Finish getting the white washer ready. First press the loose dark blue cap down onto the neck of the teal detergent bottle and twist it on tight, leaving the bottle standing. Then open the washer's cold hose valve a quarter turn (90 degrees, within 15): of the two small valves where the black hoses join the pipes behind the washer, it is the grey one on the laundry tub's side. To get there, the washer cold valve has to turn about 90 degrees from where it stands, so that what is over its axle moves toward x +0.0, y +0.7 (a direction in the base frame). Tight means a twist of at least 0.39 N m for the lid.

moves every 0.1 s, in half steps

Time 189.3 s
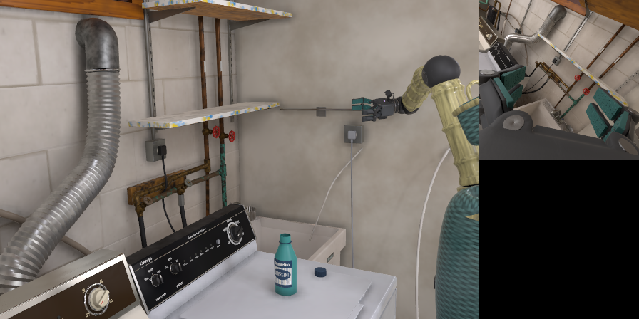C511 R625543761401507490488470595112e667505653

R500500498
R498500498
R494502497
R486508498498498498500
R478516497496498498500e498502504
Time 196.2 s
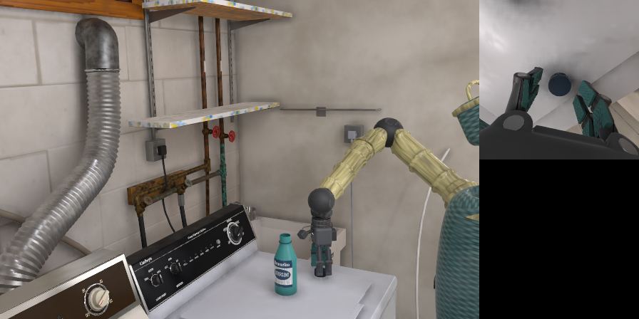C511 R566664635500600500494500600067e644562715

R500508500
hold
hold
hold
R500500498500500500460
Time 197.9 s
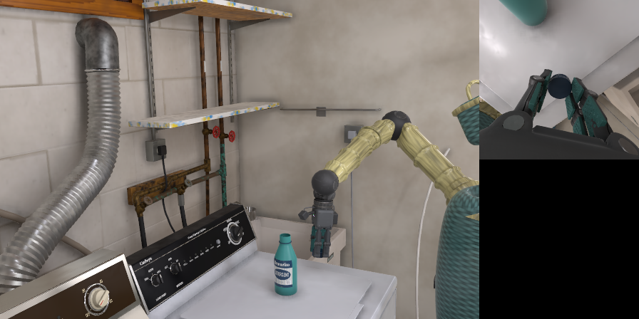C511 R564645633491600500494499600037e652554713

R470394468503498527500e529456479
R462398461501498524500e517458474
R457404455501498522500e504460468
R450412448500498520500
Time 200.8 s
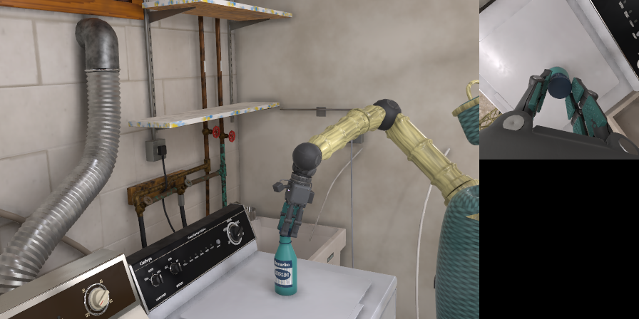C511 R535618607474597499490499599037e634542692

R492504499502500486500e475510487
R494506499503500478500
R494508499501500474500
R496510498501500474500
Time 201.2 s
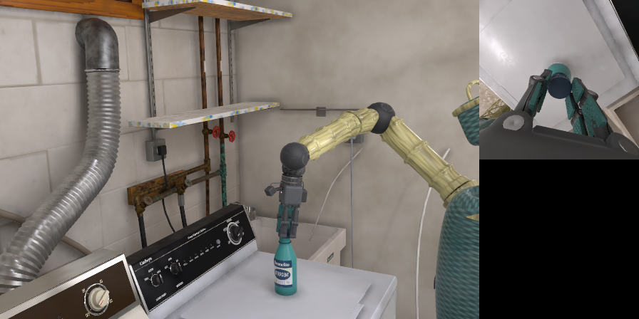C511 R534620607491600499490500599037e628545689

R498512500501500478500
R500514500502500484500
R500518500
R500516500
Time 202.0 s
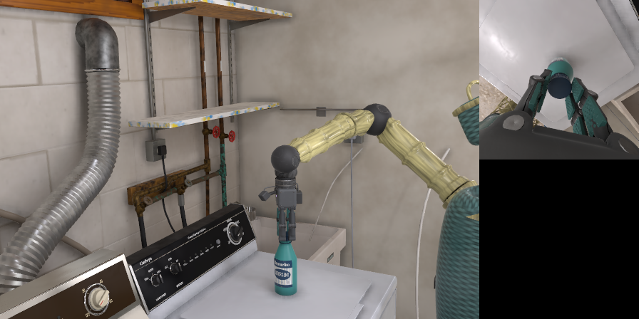C511 R534622607500600499505501600037e623545685

R500524498502588498500e510468471
R498524500500604498500e513456457
R498524500500614498500e516450450
R500524500500616498500e515448443
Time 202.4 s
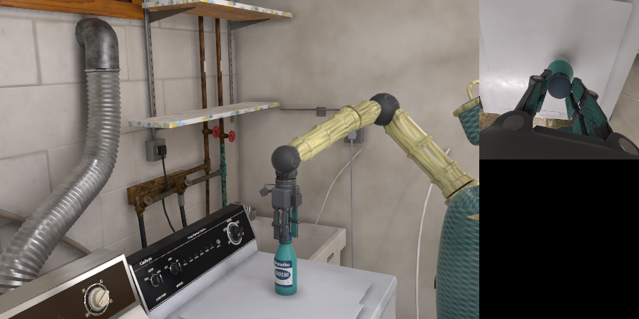C511 R534622606499600500573501569037e627536677

R498524500500616498500e516450437
R498524502500618498500e514452433
R500524502500618496500e515454427
R500524502498616496500
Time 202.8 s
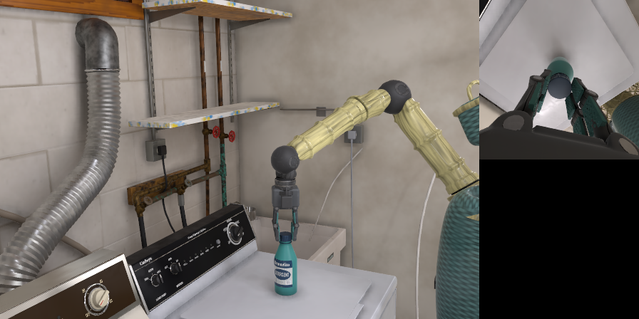C511 R533622606499600500599501489037e632524663

R500526502498616498500
R500526502498616498500
R502526502498616496500
R502526502498616496500
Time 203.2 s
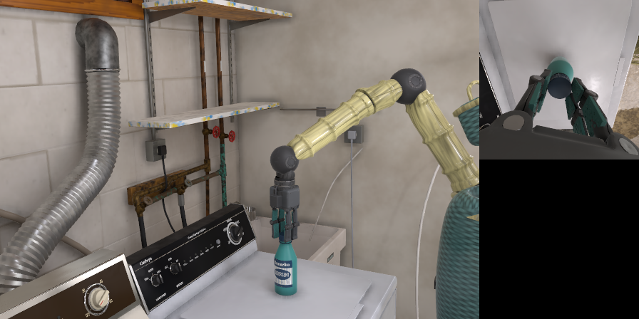C511 R533622606499600500558501418037e636515643

R504526502498616496500
R504526502498618498500e503482406
R504526502498618498500
R504528502498614498500
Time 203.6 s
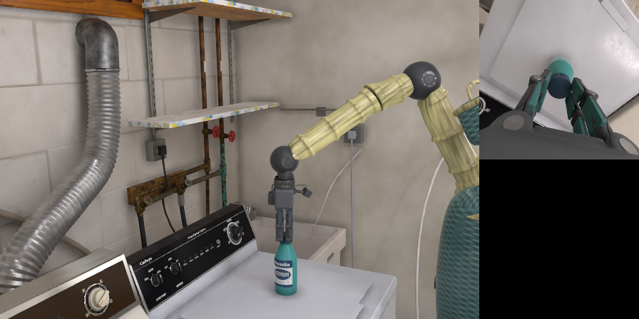C511 R533622607499600501476501403037e639509622

R504526500498606498500e493502455
R504526500498590498500e490506513
R502516502496558498500e494504534
R502508502496526500500e497502528
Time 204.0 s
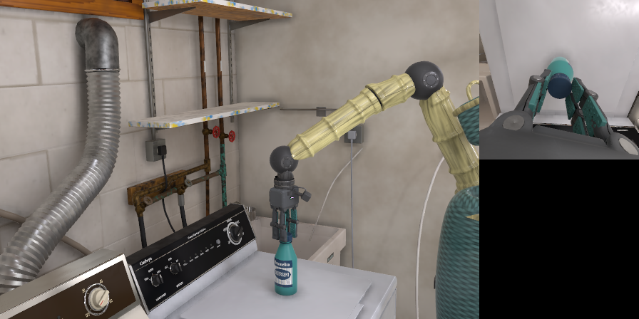C511 R533622608500600500429500429037e639509618

R502506498e498500516
Re497500508
R502506498498502500500
hold
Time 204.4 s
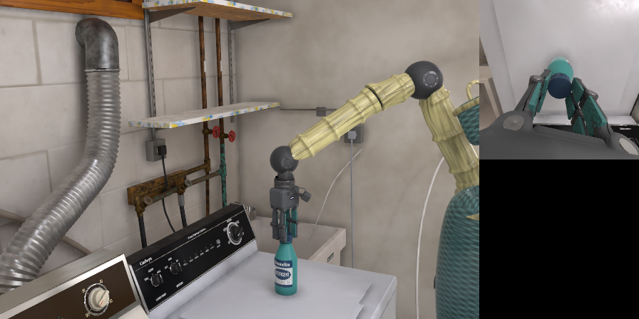C511 R533622607500600501428500431037e639509619

hold
R500506498498500500513
hold
hold
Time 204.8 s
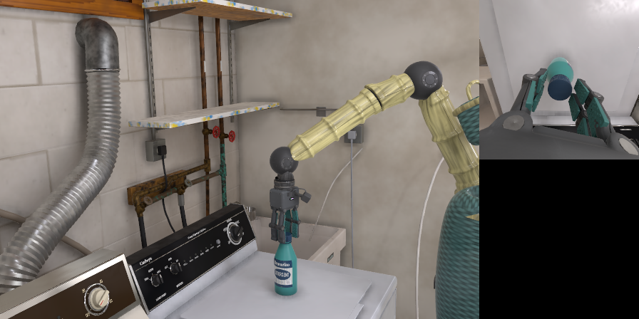C511 R533623607500600501428500431051e639509619

hold
R502498500
R502484500
R500470498
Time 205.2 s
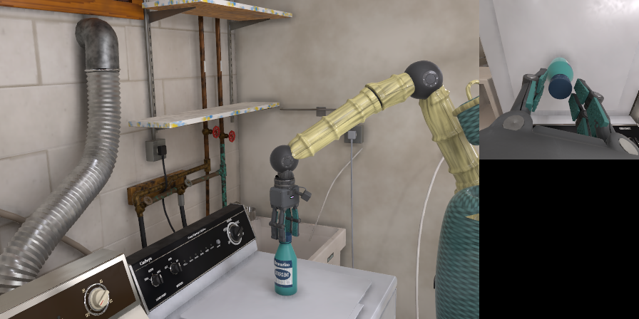C511 R533620607500600500428500431051e640509619

R500470498
R502478500
R500490500
hold
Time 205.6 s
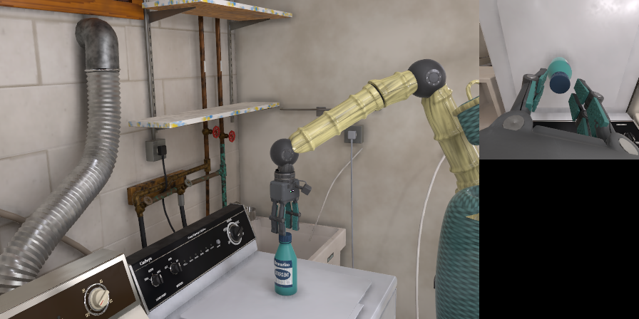C511 R533617607500600500428500431050e642508619

hold
R500500500500500500460
R500500500500500500460
R500500500500500500460
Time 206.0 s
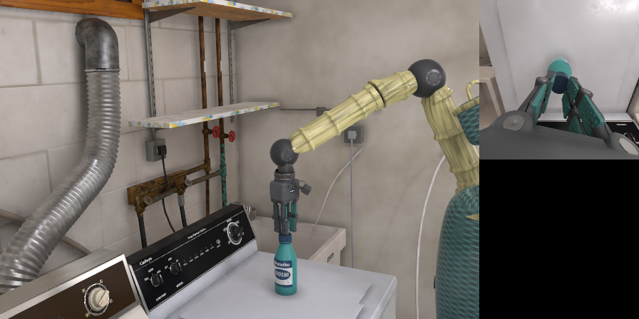C511 R533617607500600500428500431011e642508619

R500500500500500500475
hold
hold
R500506500
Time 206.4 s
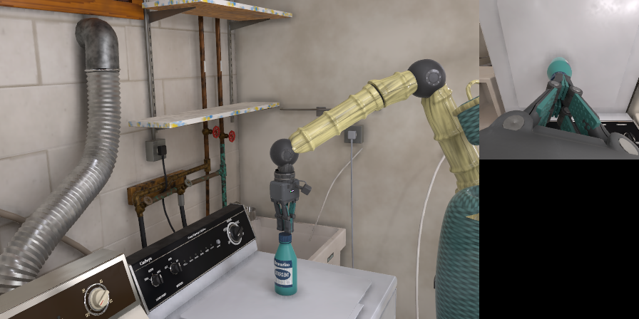C511 R533617607500600500428500431000e642508619

R498518500
R496530500
R496536502
R498542502500512498500e481512508
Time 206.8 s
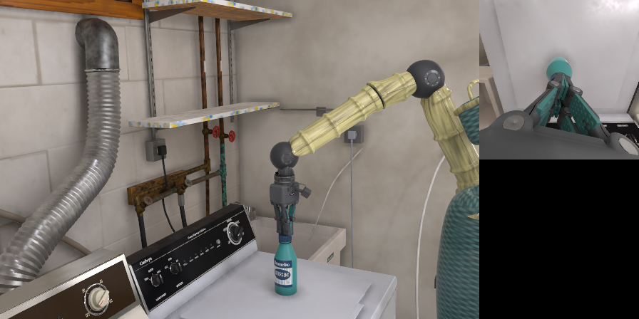C511 R533619607499600500427499432000e640508619

R498546502500532498500e481512510
R498548502500552498500e483512506
R498550502500568498500e482512502
R496550502500576498500e480512500
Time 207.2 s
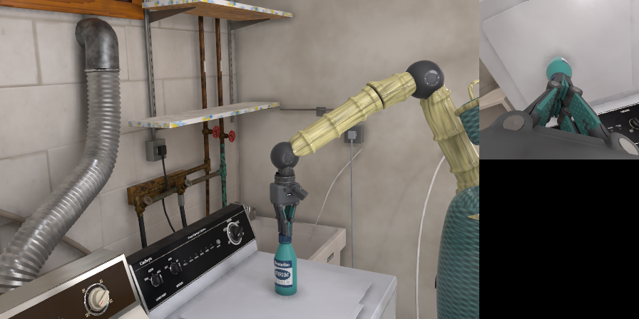C511 R533619607499600500406499466000e640509621

R496550502500578496500e480510502
R498550502500562496500e480512502
R500550502500532496500e482510500
hold
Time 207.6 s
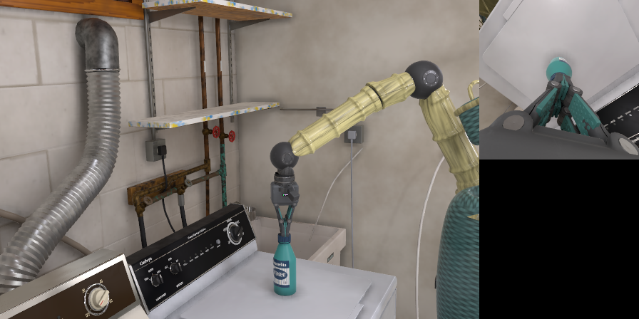C511 R533619607498600500400498499000e640509622

R500550502500506496500
hold
hold
R502518500500502496540
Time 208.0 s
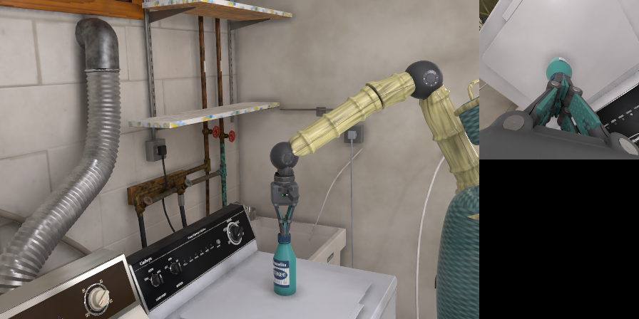C511 R533619607499600500400499500000e640509622

R500486504500502498540
R492456519502502504540
R481436540504504515540e531484508
R467438569507510523521e533484512
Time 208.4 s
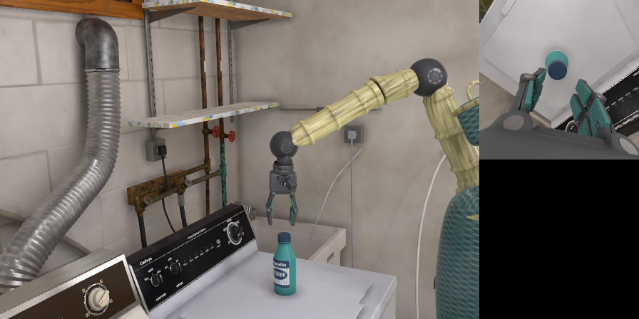C511 R530609613492600502400492502059e644507622

R452452593507518529500
R445462606505524529500
R445468608503526529500
R445474608503528529500e498502514
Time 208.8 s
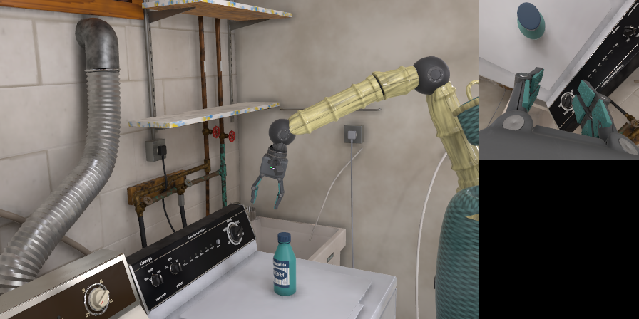C511 R519601636473596508406472519065e647506625

R444480610501530528500e492504515
R442484610499532528500e484508516
R442486610497532526500e476512519
R442488610495532524500e469518522
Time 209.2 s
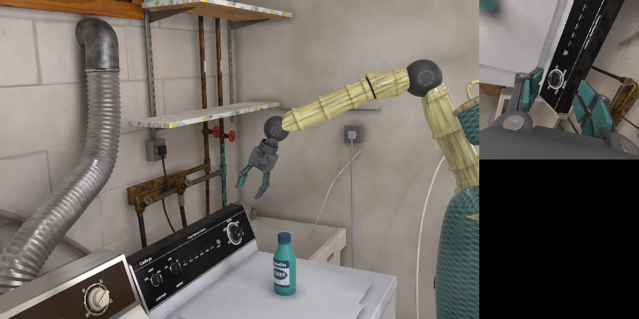C511 R507598660458590514419456540065e644508630

R442490612495532524500e465522524
R440492612495532524500e460526527
R440492610493532523500
R438494609491532523500
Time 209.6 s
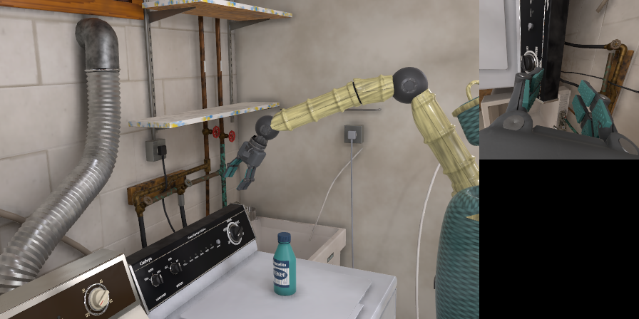C511 R494596684448583520439448559065e635513637

R438498609491532523500
R436500609491532523500
R435502607491530521500
R435504607491528521500e442554543
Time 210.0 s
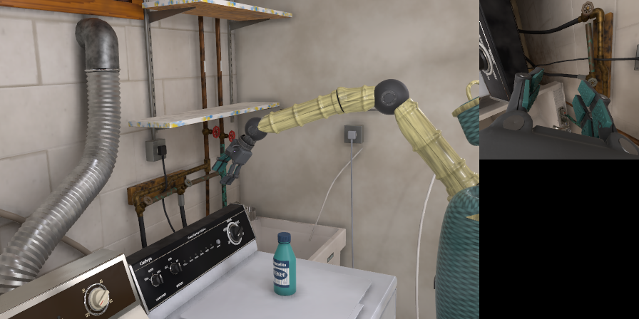C511 R481595707442577527462445574065e624522644

R433506607491530523500e442560545
R431510606491528523500
R430512598493526521500
R435516585496522520500
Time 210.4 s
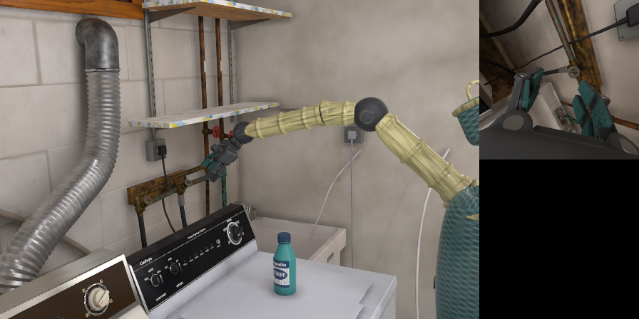C511 R467597729437570534485446583065e611537654

R441518567496516516500
R454516547499510510500
R466514530501506506500
R478508513502502504500
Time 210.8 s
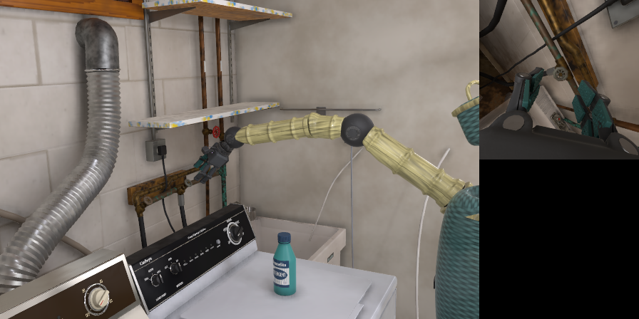C511 R458601739435567537494447585065e601551660

R489504505
hold
hold
R498500498
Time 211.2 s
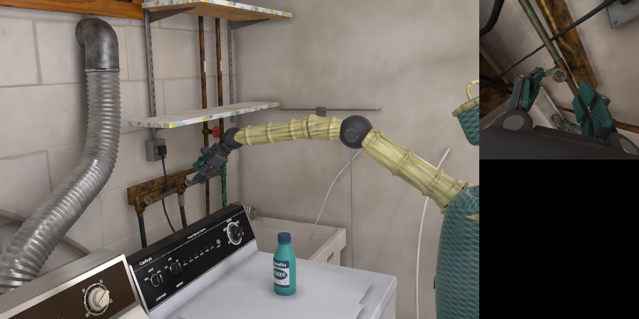C511 R457601739435566537494447584065e600553661

hold
R498502500
R483514508500498498500
R468528516500498496500
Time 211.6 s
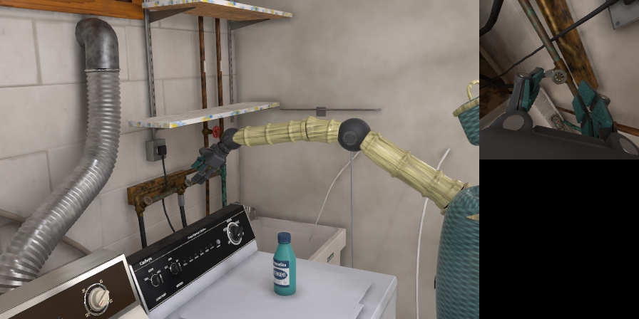C511 R455602740435567537493447584065e598555662

R457542523502498496500
R459542521
R470530514502498500500
R478518511
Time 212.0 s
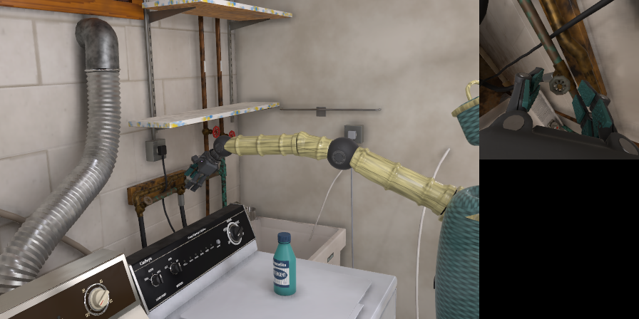C511 R447610744436568537491446584065e591572666

R487510506
R494506503
hold
hold
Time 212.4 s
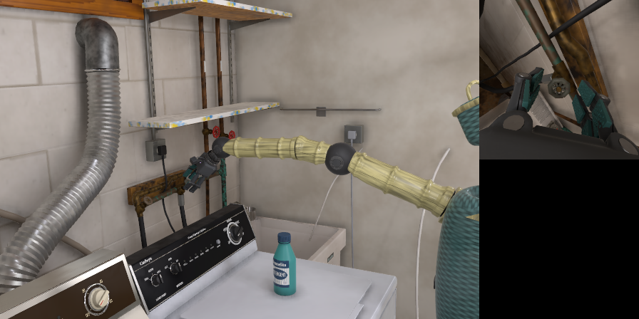C511 R446611745436567537491446584065e589577668

hold
hold
R500500500500500500460
R500500498500500500460
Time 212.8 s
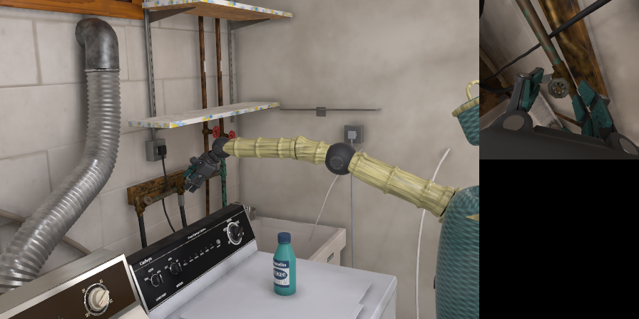C511 R446612745436567537491446584058e589577668

R500500498500500500460
R500500500500500500460
R500500500500500500490
R500500500500500500490
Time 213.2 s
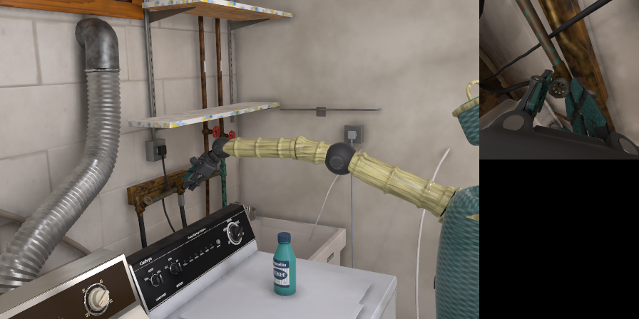C511 R446612745436567537491446584035e589577668

R500500500511488493490
R500500500530468484500
R500500500548450474500
R500500500561436465500
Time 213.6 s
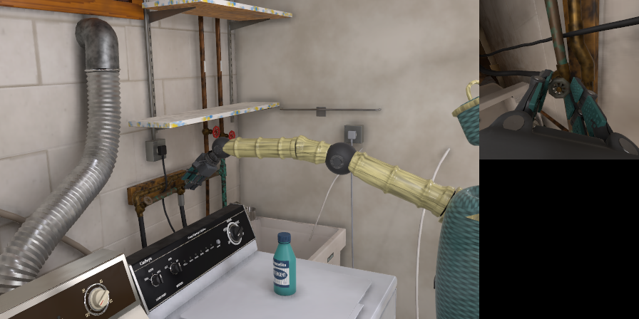C511 R446612745436567537462430561035e590577668

R500500498567430462500
R500500498569428462500
R500500498565430464500
R500500498563434465500
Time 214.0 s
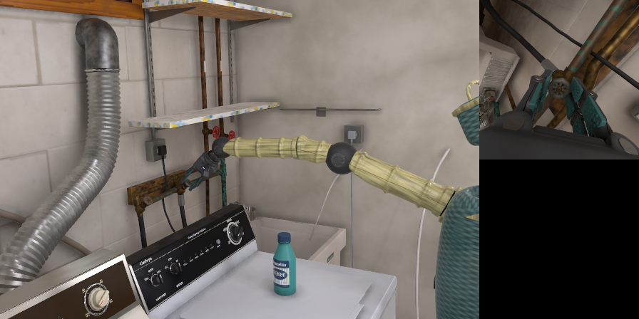C511 R446612745436567537427432495035e590577670

R500500498554444470500
R500500498541458479500
R500500498524474487500
R500500498511488493500
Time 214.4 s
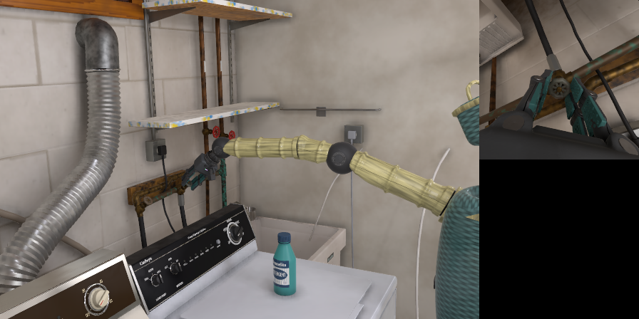C511 R446612745436567537424449459035e591577671

R502500498502496498500
hold
hold
R500500498498500500534
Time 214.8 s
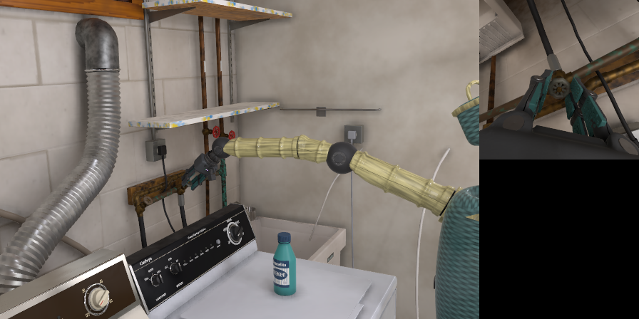C511 R446612745436567537424450458035e591577672

hold
hold
R502498500
hold
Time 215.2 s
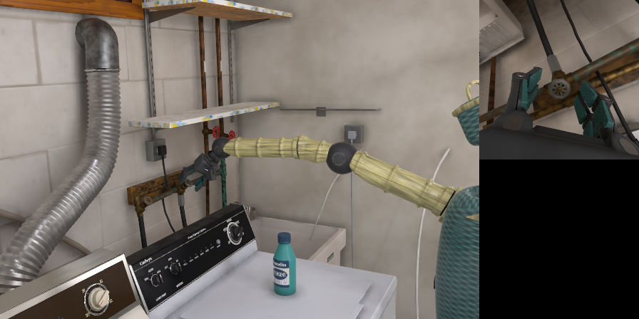C511 R446612745436567537424450459070e591577672

hold
R504494497
R515484492
R528468483
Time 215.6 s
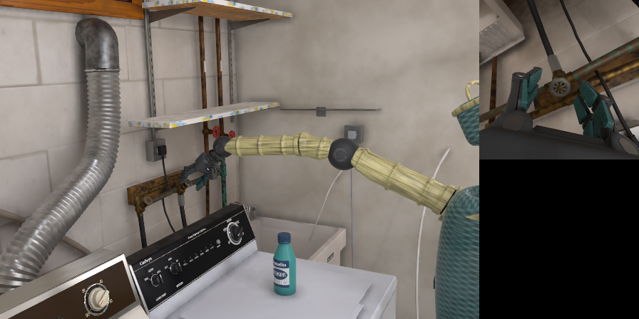C511 R448610744436567537424450459070e593574671

R539454475e545412491
R546448471
R550448470
R550450472
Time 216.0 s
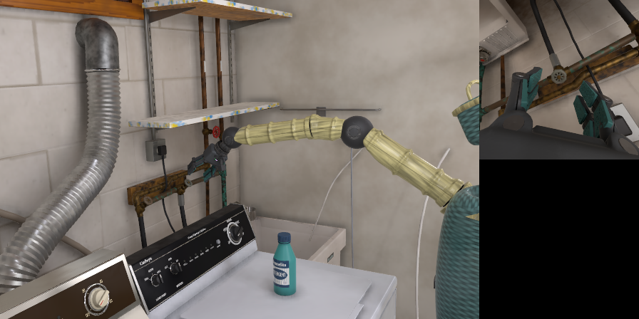C511 R458599738435567537424449459070e603554668

R548448472
R541458477
R530468484
R517482492
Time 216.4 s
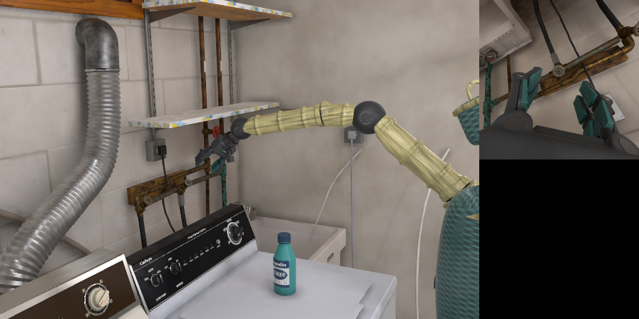C511 R465591734435567537424449459070e612541664

R506494497
hold
hold
hold
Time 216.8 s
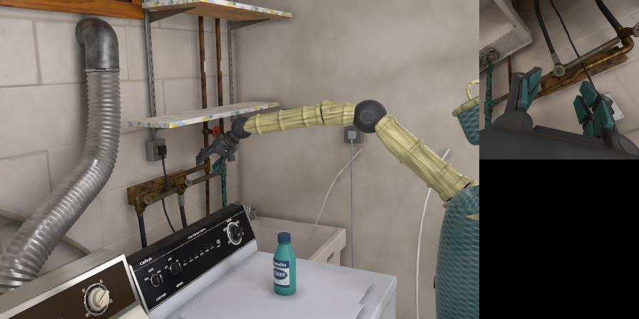C511 R466591734436567537424450459070e612540664

hold
hold
hold
hold
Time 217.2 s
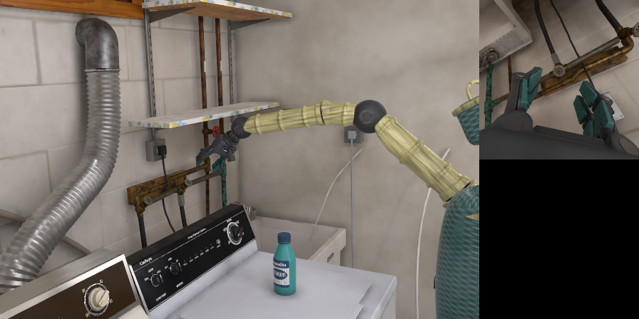C511 R466591734436567537424450459070e612540664

done
